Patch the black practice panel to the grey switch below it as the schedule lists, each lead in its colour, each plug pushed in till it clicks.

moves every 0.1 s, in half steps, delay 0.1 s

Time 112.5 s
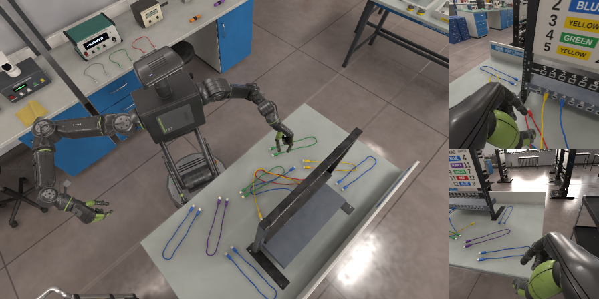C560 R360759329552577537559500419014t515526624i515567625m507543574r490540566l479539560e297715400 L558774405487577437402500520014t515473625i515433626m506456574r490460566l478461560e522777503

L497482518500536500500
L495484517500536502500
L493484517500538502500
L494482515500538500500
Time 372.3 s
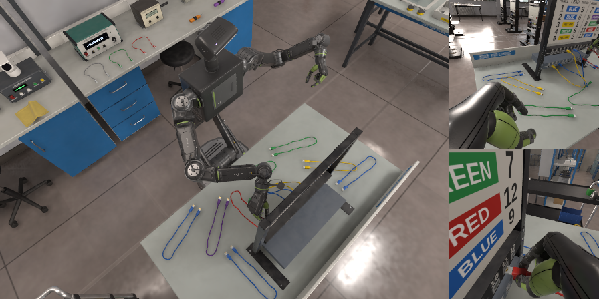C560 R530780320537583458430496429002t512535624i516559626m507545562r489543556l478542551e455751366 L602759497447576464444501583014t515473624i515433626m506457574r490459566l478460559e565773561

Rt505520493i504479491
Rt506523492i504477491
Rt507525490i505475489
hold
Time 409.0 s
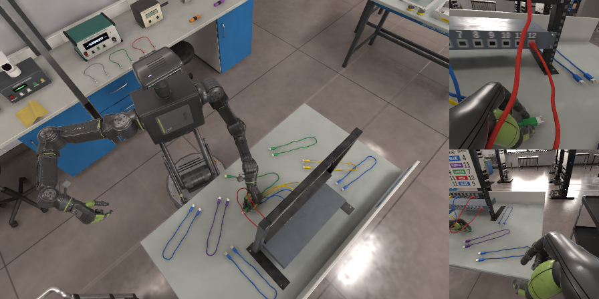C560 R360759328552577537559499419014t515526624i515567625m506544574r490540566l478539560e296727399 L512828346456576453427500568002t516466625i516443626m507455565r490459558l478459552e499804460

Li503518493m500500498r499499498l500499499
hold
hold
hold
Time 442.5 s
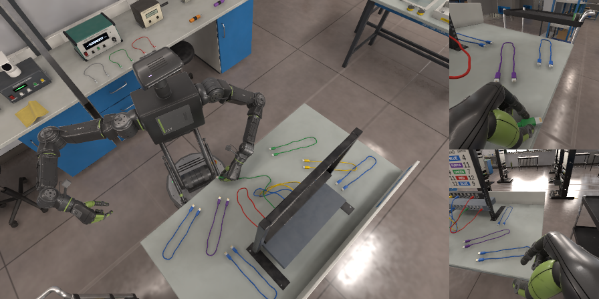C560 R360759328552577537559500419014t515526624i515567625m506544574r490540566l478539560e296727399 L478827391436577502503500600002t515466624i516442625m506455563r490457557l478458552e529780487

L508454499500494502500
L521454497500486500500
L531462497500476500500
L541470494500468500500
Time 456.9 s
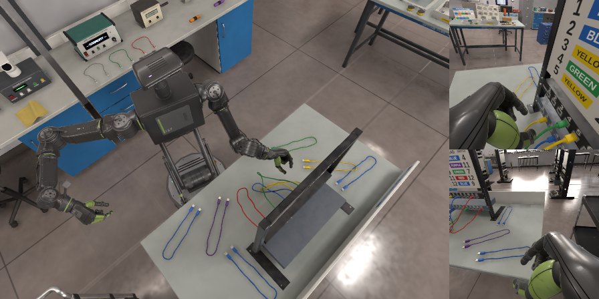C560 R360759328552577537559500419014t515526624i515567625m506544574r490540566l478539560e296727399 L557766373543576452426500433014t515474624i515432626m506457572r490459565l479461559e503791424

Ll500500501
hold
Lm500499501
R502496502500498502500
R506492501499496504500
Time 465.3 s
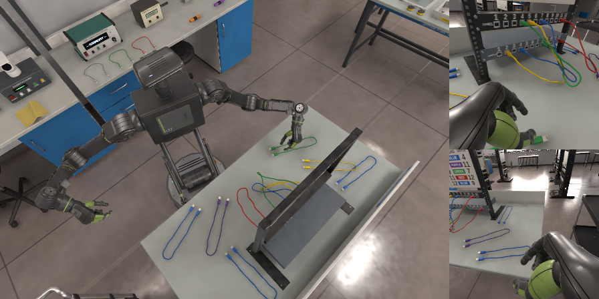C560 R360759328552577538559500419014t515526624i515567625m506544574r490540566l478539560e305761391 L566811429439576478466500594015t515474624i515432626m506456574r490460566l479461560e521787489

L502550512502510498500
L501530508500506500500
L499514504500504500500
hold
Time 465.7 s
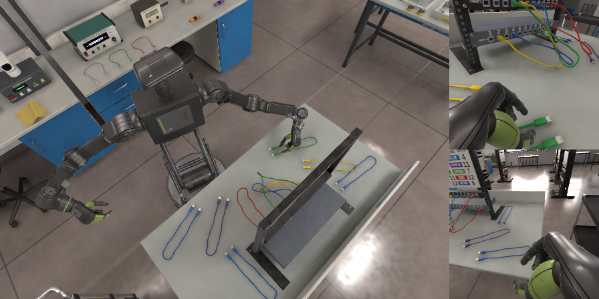C560 R360759328552577538559500419014t515526624i515567625m506544574r490540566l478539560e305761391 L566820432438576482473500596015t515474624i515432626m506456574r490460566l479461560e522787487

hold
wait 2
L500500500
L500500498
hold
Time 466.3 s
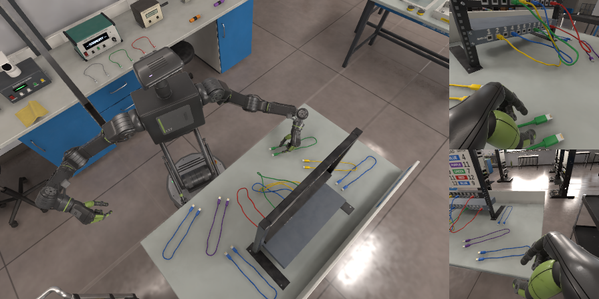C560 R360759328552577538559500419014t515526624i515567625m506544574r490540566l478539560e305761391 L566821431438576483473500596015t515474624i515432626m506456574r490460566l479461560e522787487

hold
hold
L489504494
L478508487
L467514481500498500500
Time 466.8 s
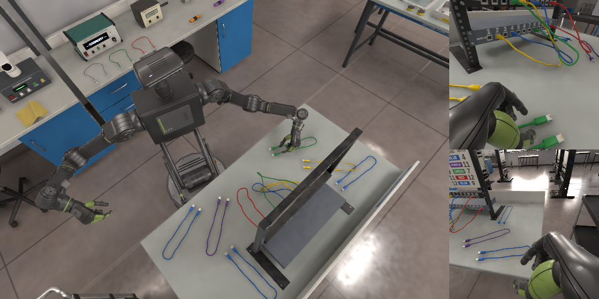C560 R360759328552577538559500419014t515526624i515567625m506544574r490540566l478539560e305761391 L565821430438576483473500596015t515474624i515432626m506456574r490460566l479461560e520788487

L463518478498498498500
L474524486
L487524494
L496518497
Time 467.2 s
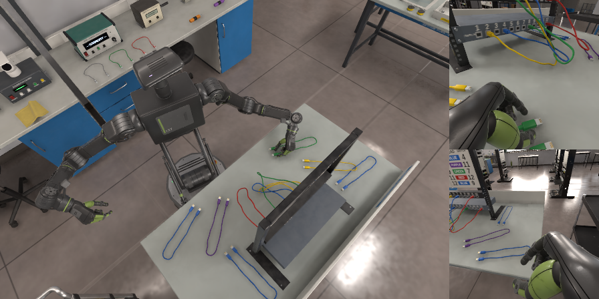C560 R360759328552577538559500419014t515526624i515567625m506544574r490540566l478539560e305761391 L559826427439577482473501596015t515474624i515432626m506456574r490460566l479461560e515792488

L500512500
L502506500
hold
hold
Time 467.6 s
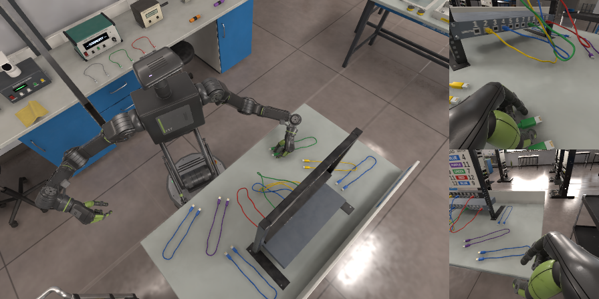C560 R359759328552577538559500419014t515526624i515567625m506544574r490540566l478539560e305761391 L558827427439577482473501596015t516474624i516432626m506456574r490460566l479461560e515792487

L502500502i499500499
L503494505t498495500i499506500
Lt499495500i500505500
hold
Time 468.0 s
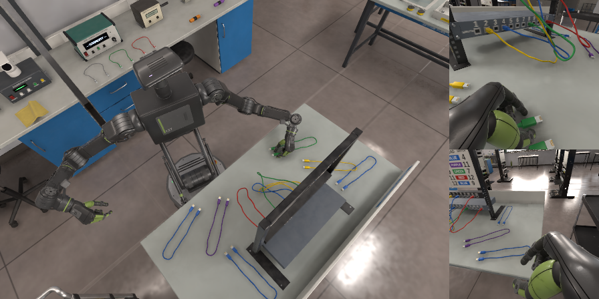C560 R360759328552577538559500419014t515526624i515567625m506544574r490540566l478539560e305761391 L559827427439577482473501596009t515471624i515436626m506456574r490460566l479461560e515792488

Lt501496500i501506500
Lt500496500
L500498500t500496500i500506500
Lt500500499i500502500
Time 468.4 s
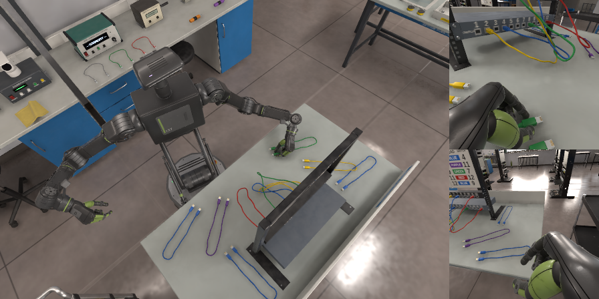C560 R360759328552577538559500419014t515526624i515567625m506544574r490540566l478539560e305761391 L559827427439577482473501596004t515467625i516441626m506456574r490460566l479461560e515792488

Lt501496499i501506498m500500499r500500499l500500499
Lt501493498i502508497m500500497r500500497l500500497
L500504500i501507497l501500497
L500508500t501492498m500500497r500500497
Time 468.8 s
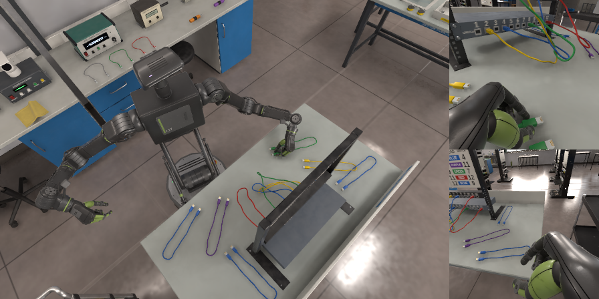C560 R360759328552577538559500419014t515526624i515567625m506544574r490540566l478539560e305761391 L559827427439577482473501596003t515467624i516442625m507456572r490460564l479461557e515792488

L500510500m500500497r500500497l501499498
L500512500t500493498m500500497l500500498
Lt499493498m500500497r500500497l500500498
Lm500500497l500500498
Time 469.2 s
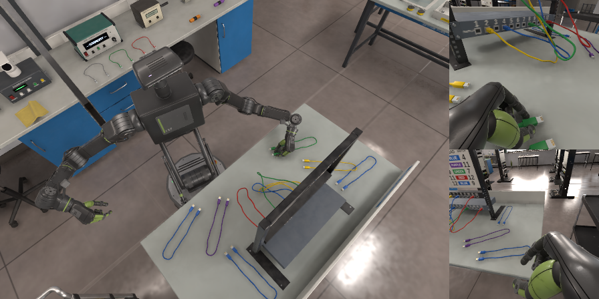C560 R359759328552577538559500419014t515526624i515567625m506544574r490540566l478539560e305761391 L559828427439577482473501596003t517467624i516443625m507456568r490460560l479460554e516792487

hold
Lt498493498m500500497r500499498l500499498
Lt498490497i501508498
L500506502t498485495i502513496l500499499
L500502502t499482494i503515494m500499498r499499499l500499499
L498502500i503516494
L500502500r499499499l500499499
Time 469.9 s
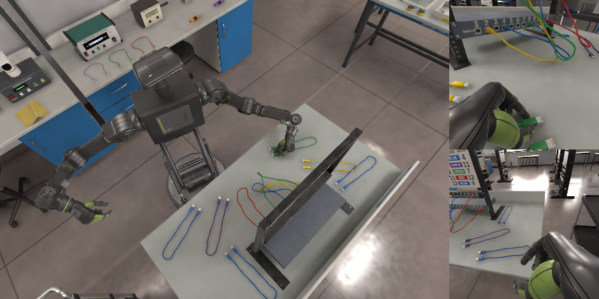C560 R359759328552577538559500419014t515526624i515567625m506544574r490540566l478539560e305761391 L559827427439577482473501596002t516466624i517443625m507455564r490459558l478459552e515792487

Lm500500499r500499499
hold
L500500500
L500494500
L500484500500498500500
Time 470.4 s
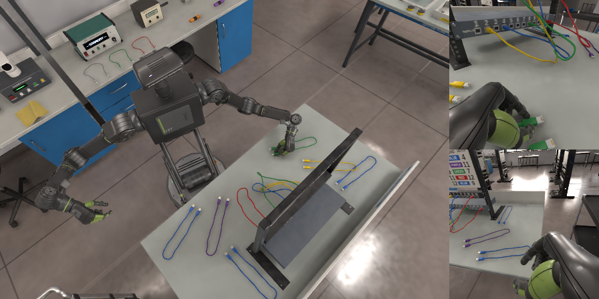C560 R360759328552577538559500419014t515526624i515567625m506544574r490540566l478539560e305761391 L559827427439577482473501596002t516466624i517443625m507455563r490458557l478458551e515792488

L500466500500496500500r500499499
L502452500500494500500
L506450503500486500500
L508454501500476500500
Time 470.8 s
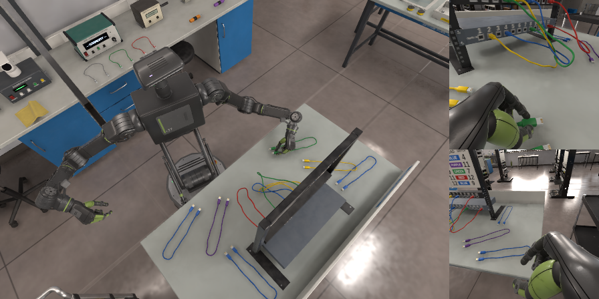C560 R360759328552577538559500419014t515526624i515567625m506544574r490540566l478539560e305761391 L559820427440577480469501595002t514466624i517442626m507455563r490457556l478458551e514791490

L508458501500468502500
L510462503500464502500t503484495e469516507
L511464506498464500500
L511466506498464500500
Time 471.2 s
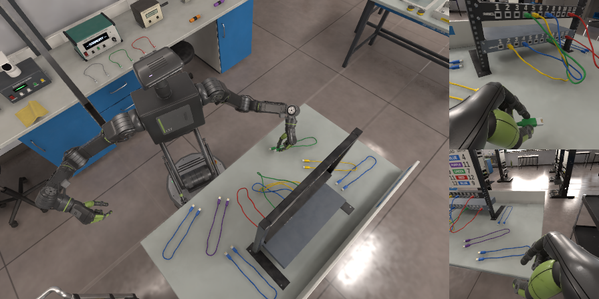C560 R360759328552577538559500419014t515526624i515567625m506544574r490540566l478539560e305761391 L561811427446577466447500585002t514466624i517442626m507455563r490457556l478458551e508794492

L509470505500464500500
L509476505500462500500
L511484506500462500500
L511492506500464500500
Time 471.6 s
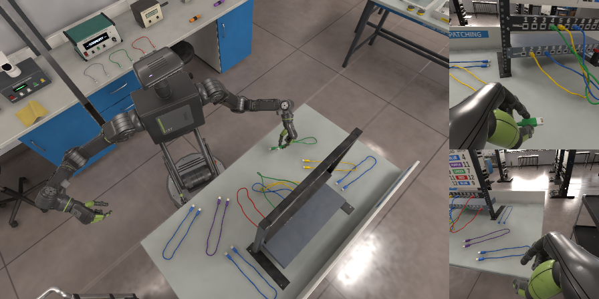C560 R360759328552577538559500419014t515526624i515567625m506544574r490540566l478539560e305761391 L564805428457577452426501567002t514466624i517442626m507455563r490457556l478458551e501797494

L511500506500464500500t504484494
L509506505500464500500
L510508503500464500500
L510510503500464500500
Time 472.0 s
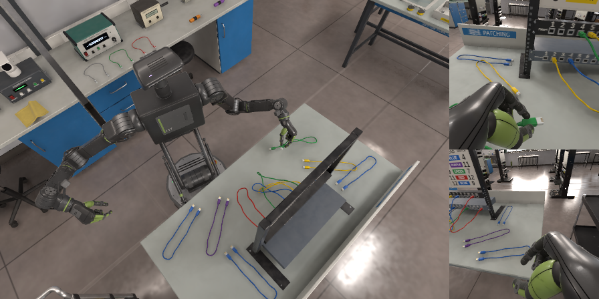C560 R360759328552577538559500419014t515526624i515567625m506544574r490540566l478539560e305761391 L567806429472577442410500544002t515466624i517442626m507455563r490457556l478458551e493801492

L512512504500464500500
L512512504500462500500
L510510503500462500500
L510512503500464500500e463512480
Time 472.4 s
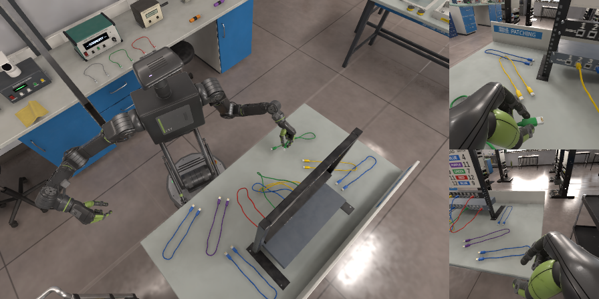C560 R360759328552577538559500419014t515526624i515567625m506544574r490540566l478539560e305761391 L569808429489576437402500518002t516465624i517442626m507455563r490457556l478458551e485804487

L510512503500464498500e469506491
L510510503500464498500e471506494
L510512503500464500500e475506488
L512512504498462500500e478506483
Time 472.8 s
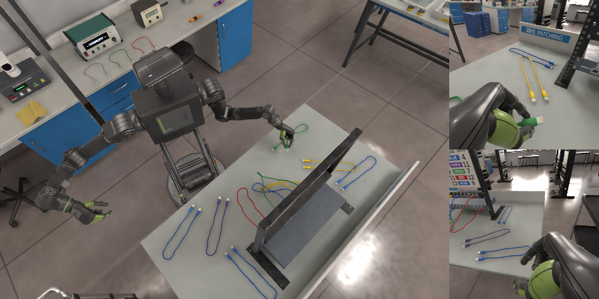C560 R359759328552577538559500419014t515526624i515567625m506544574r490540566l478539560e305761391 L572811430507577436400501490002t516465624i517442626m507455563r490457556l478458551e479806485

L512512502498462500500e481508477
L510512501500464500500e484508471
L510512501500464500500e487508468
L512510502500462500500e491506466
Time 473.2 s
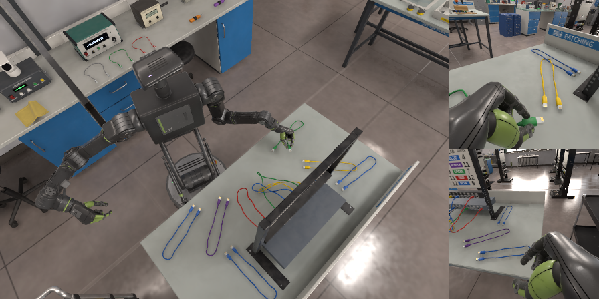C560 R359759328552577538559500419014t515526624i515567625m506544574r490540566l478539560e305761391 L575814431524576440407500464002t516465624i517442626m507455563r490457556l478458551e475807479

L512508502500462500500e495506465
L512506502500464500500e499506465
L512504502500464500500e507504467
L512500502500462500500e513502466
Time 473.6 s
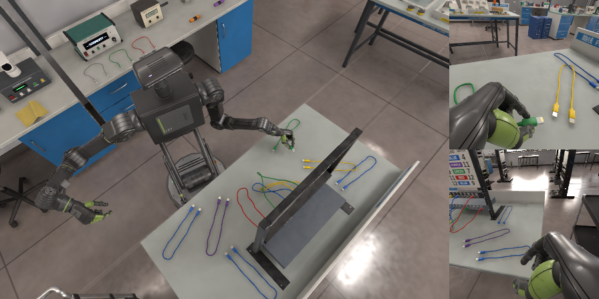C560 R359759328552577538559500419014t515526624i515567625m506544574r490540566l478539560e305761391 L577815431539576448420500439002t516465624i517442626m507455563r490457556l478458551e475809472

L512498502500462502500e517502466
L512498502500464502500e523500469
L512496502500464500500e529498472
L512498500500464500500e532498473
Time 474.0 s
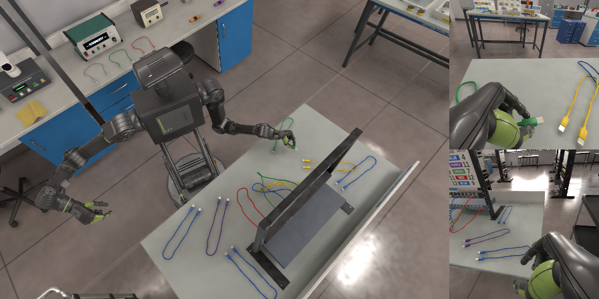C560 R359759328552577538559500419014t515526624i515567625m506544574r490540566l478539560e305761391 L580815432552576461440499420002t516465624i517442626m507455563r490457556l478458551e479809466

L514498500500464500500e536496473
L514498502500462500500e540494474
L514496502500462500500e544490474
L512498500500464502500e544490474
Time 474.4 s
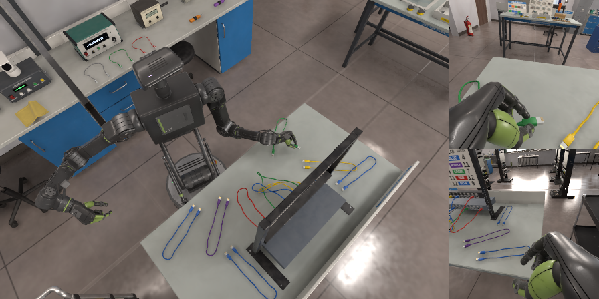C560 R359759328552577538559500419014t515526624i515567625m506544574r490540566l478539560e305761391 L583815433561576477465500406002t516465624i517442626m507455563r490457556l478458551e488807460

L514500500500466502500e545488472
L514504500500468500500e535488467
L510518501500474500500e517492470
L506534501500484500500e503496480
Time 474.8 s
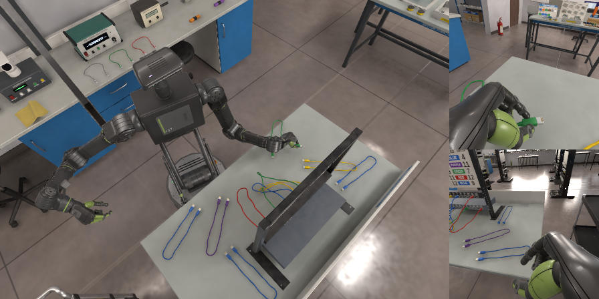C560 R360759328552577538559500419014t515526624i515567625m506544574r490540566l478539560e305761391 L586815433565576493489500401002t516465624i517442626m507455563r490457556l478458551e494805454

L502546500500492502500t503485495i502518493e495500493
L502548502
L502544502
L500534502
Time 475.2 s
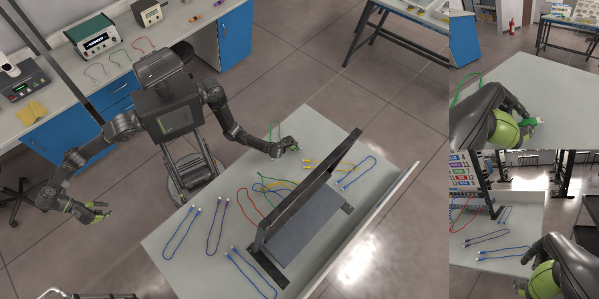C560 R360759328552577538559500419014t515526624i515567625m506544574r490540566l478539560e305761391 L586825433564577497495500400002t516466624i516442626m507455563r490457556l478458551e493805453

L500520502
L502512502
hold
hold
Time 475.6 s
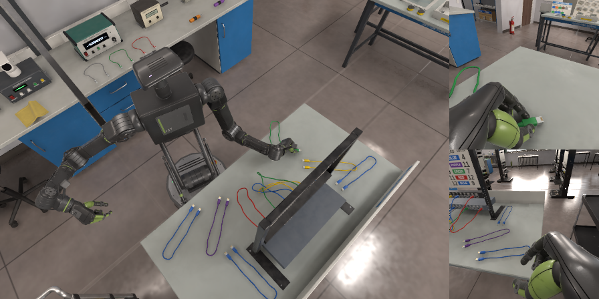C560 R359759328552577538559500419014t515526624i515567625m506544574r490540566l478539560e305761391 L586829433564576496495500400002t517466624i516443625m507455563r490457556l478458551e493805453

L502504500
hold
L502504500500500500500t501488496i502513495
Lt500496499i500504499
Lt500501500i500499500
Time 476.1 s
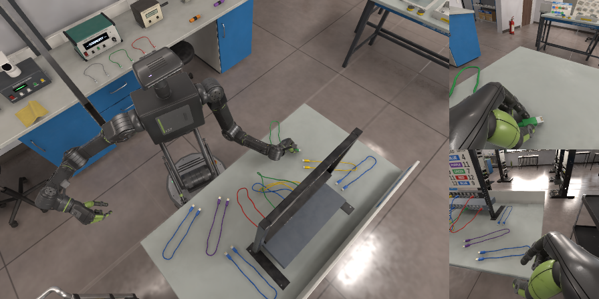C560 R359759328552577538559500419014t515526624i515567625m506544574r490540566l478539560e305761391 L586829433565576497495500400002t517466624i516443625m507455563r490457556l478458551e493806453

Lt500503500i499497500
Lt500505500i499495500
Lt500508500i499490500m500502503r500500503l501502502
Lt499508500i499488500m500502505r500501504l500501503
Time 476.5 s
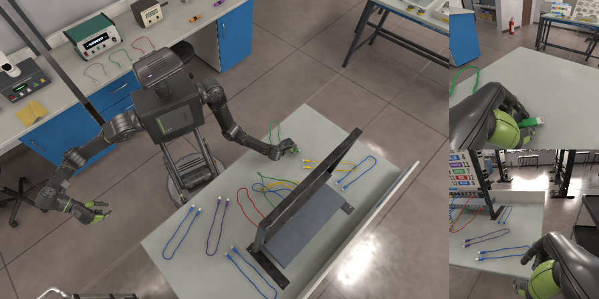C560 R359759328552577538559500419014t515526624i515567625m506544574r490540566l478539560e305761391 L586829433565576497495500400007t517470624i516441625m507455563r490457556l478458551e493806453

Lt498507500i499488500m500501508r500502507l501502505
Lt498505500i499491500l500501503
Lt498501500m499499506r500501506l501501505
Lt499492499i500505499r500501503
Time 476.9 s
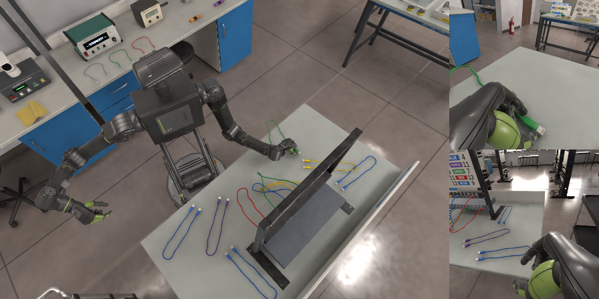C560 R359759328552577538559500419014t515526624i515567625m506544574r490540566l478539560e305761391 L586829433565576497495500400019t516477624i515430625m507457571r490459563l479460556e493805453

Lt500485498i502513498m500500499r500500499l501500500
Lt500481496i502518496m500500497l500500497
Lr500500497
Lt499495499i500505499m500500497r500500497l501500498
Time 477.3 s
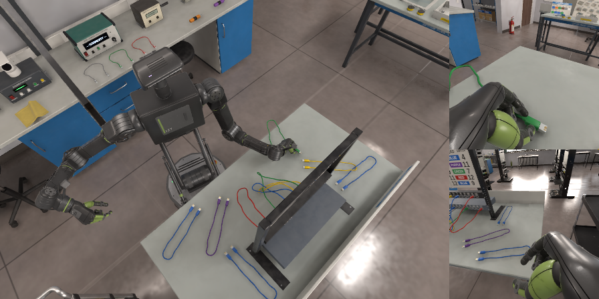C560 R360759328552577538559500419014t515526624i515567625m506544574r490540566l478539560e305761391 L586829433565576496495500400000t517464622i516441623m506456570r490459563l479461556e493806453

L500492502t499506502i499496502m500500497r500500497l501499498
L499482504t499505502m500500497l500499498
L493460505t500503501i500498501r500499498
L483438504t499507501i499495501m500500505r500500505l500501504
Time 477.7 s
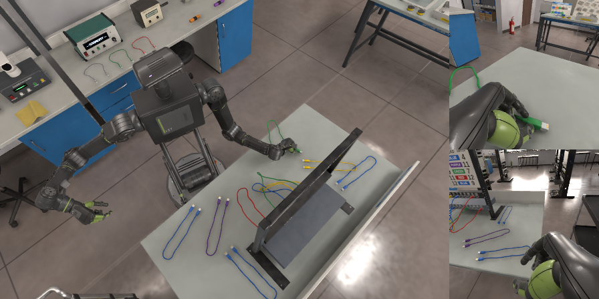C560 R360759328552577538559500419014t515526624i515567625m506544574r490540566l478539560e305761391 L586826433564576497495500400005t515467623i516438624m506456567r490460560l479460554e492806453

L469426503i499495501m500500506l500501505e498500502
L459420504t500506501e496502501
L463434504e496500497
L475458502500498502500m500500502r500500501l500500501e499500496
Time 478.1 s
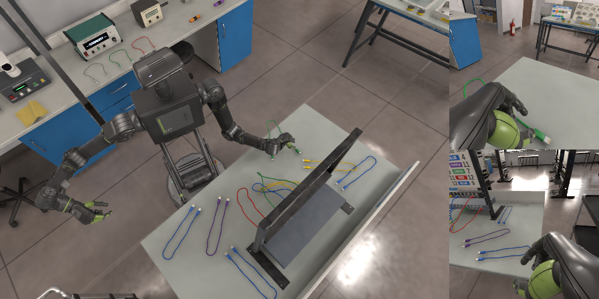C560 R360759328552577538559500419014t515526624i515567625m506544574r490540566l478539560e305761391 L579810434565576496494500400014t515473624i515433626m506457573r490460565l479461558e491806453

L488480502
hold
L502500502500500500500
hold
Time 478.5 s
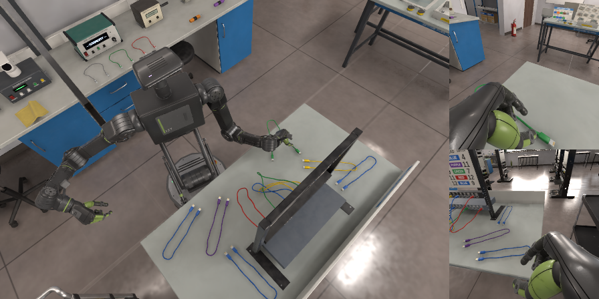C560 R360759328552577538559500419014t515526624i515567625m506544574r490540566l478539560e305761391 L576807434564577497495500400014t515474625i515433626m506457574r490460566l478461559e491806453

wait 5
B500498503
B502490514
B505477532
B508465548
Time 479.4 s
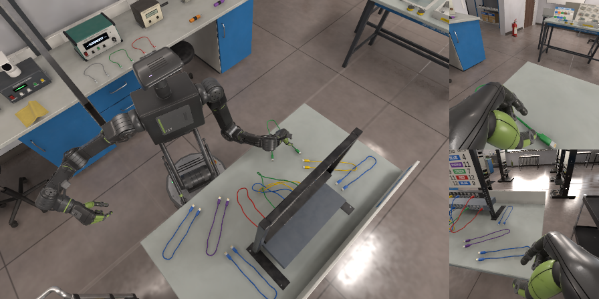C560 R362758326551577539561500421014t515526624i515567625m506544574r490540566l478539560e304761384 L575807438564577498498499400014t515474625i515433626m506457574r490460566l478461559e487806453

L493494493 B510458558
B511456561
B510459557
B508468545
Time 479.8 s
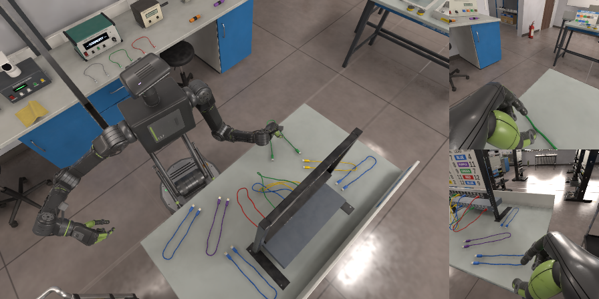C560 R368759304544576548574500433014t515526624i515567625m506544574r490540566l478539560e303761352 L559806451564577509515500401014t515474625i515433626m506457574r490460566l478461559e472806453

B505480528
B502493511
hold
hold
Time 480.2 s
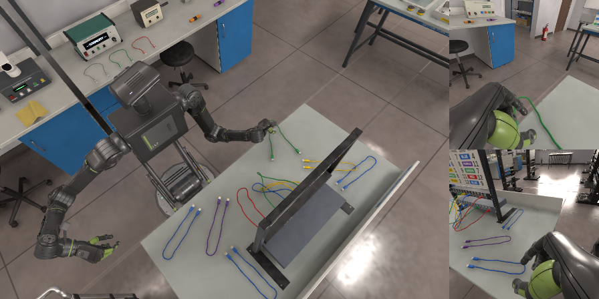C560 R374759296540576551579500438014t515526624i515567625m506544574r490540566l478539560e304761343 L554807456563577514522500402014t515474625i515433626m506457574r490460566l478461559e468806452

L498496502
hold
hold
hold
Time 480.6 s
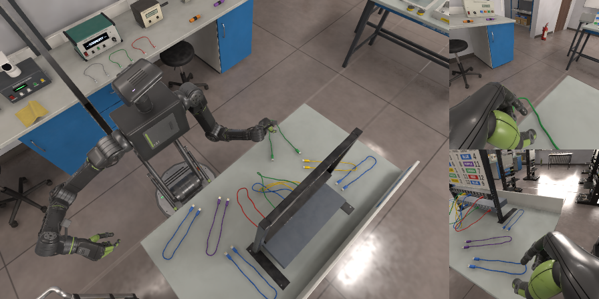C560 R374759297540577550578500438014t515526624i515567625m506544574r490540566l478539560e304761343 L554807457563577514522500402014t515474625i515433626m506457574r490460566l478461559e468806452

hold
hold
L500500502500504500500
L498498498500512500500
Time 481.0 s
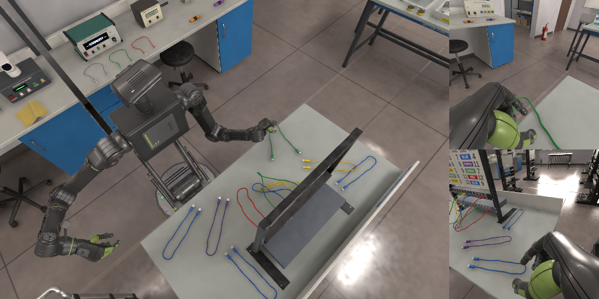C560 R374759297540577550578500438014t515526624i515567625m506544574r490540566l478539560e304761343 L554807457563577514522500402014t515474625i515433626m506457574r490460566l478461559e467806452

L497500495500522500500
R500498502 L497500495500528500500
L497502493500534500500
L499502494500536500500
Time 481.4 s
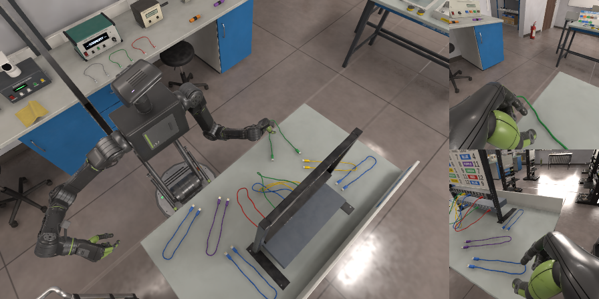C560 R374759297540577550578500438014t515526624i515567625m506544574r490540566l478539560e304761343 L553807455564577503505500400014t515474625i515433626m506457574r490460566l478461559e462807458

L499502494500536500500e474502551
L499500494500536500500e482498564
L497500493500538500500
L497502491498538500500
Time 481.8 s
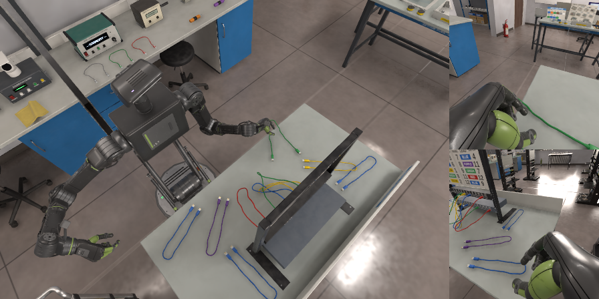C560 R374759297540577550578500438014t515526624i515567625m506544574r490540566l478539560e304761343 L553807453562577486477500403014t515474625i515433626m506457574r490460566l478461559e458807470

L499502492498536500500
L499500492500536500500e486488554
L500500490500536500500e489486557
L501502490500536500500
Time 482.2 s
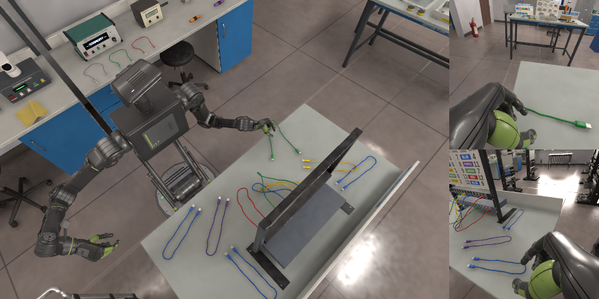C560 R374759297540577550578500438014t515526624i515567625m506544574r490540566l478539560e304761343 L552807450556577469452500413014t515474625i515433626m506457574r490460566l478461559e454805481

L502502488500538500500
L500502488500538500500
L500500488500536500500
L502500488500536500500
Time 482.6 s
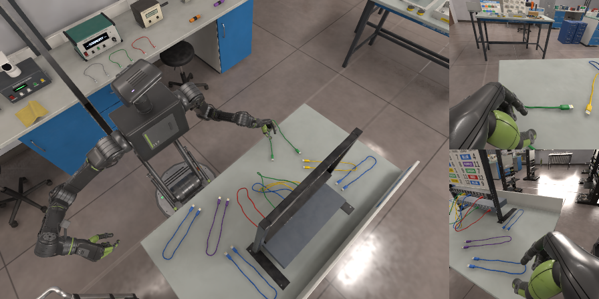C560 R374759297540577550578500438014t515526624i515567625m506544574r490540566l478539560e304761343 L551808446546577455429500429014t515474625i515433626m506457574r490460566l478461559e453801492

L502502486500536500500
L502504486500536500500e512466554
L502506486500536500500
L502510484500538502500
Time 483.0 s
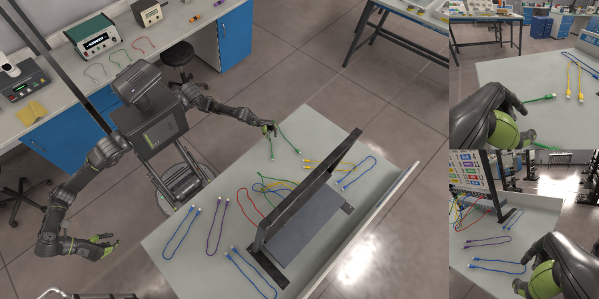C560 R374759297540577550578500438014t515526624i515567625m506544574r490540566l478539560e304761343 L551808443532577444413500451014t515474625i515433626m506457574r490460566l478461559e456794503

L502518484500538502500
L501526482500536500500
L501532480500536500500
L501534480498536500500
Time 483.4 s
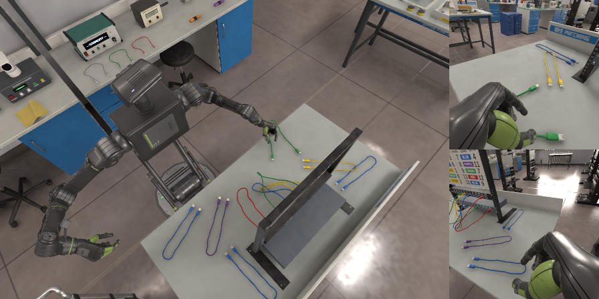C560 R374759297540577550578500438014t515526624i515567625m506544574r490540566l478539560e304761343 L551813439515577438403500476014t515474625i515433626m506457574r490460566l478461559e461786511

L501532482498536500500
L500530484500532500500
L500522488500524500500
L501514492500514500500
